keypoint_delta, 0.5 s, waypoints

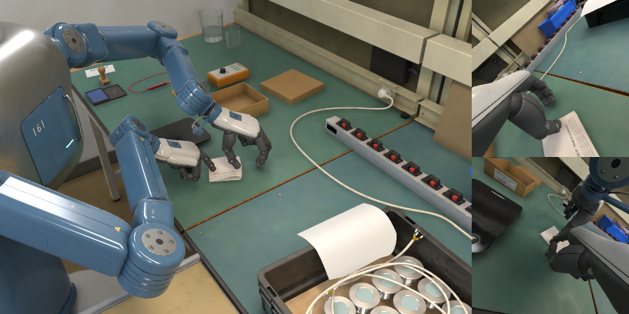R -205 915 1092, 6 100 3, 92 -7 38, 0, tips 46 111 134, 41 159 172, 7 57 91, -14 54 84, -31 53 77. L -15 894 1150, 9 100 0, -99 9 -5, 47, tips 21 -31 177, 33 -100 178, 9 -100 178, -14 -57 94, -30 -55 85. Camera 921, -4 60 80, 100 6 0

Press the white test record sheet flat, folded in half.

R501503501495500496495501497t501500501i500490503m500500500r500500500l500500500 L501503500518498501483501500t501490499i500500500m500500500r500501499l500500500
